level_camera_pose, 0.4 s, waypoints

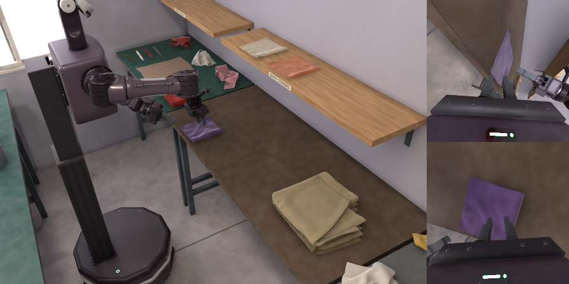R -134 1107 1669, 15 97 21, 76 2 -65, 26. L -286 1136 1734, 88 41 -24, 39 -91 -10, 20. Base. Camera 1176, -4 59 80, 100 7 0
R466777667515597521576502435026 L429784683588541476539409490020 B500500500

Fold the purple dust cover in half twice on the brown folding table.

R465784655515597517547508412036
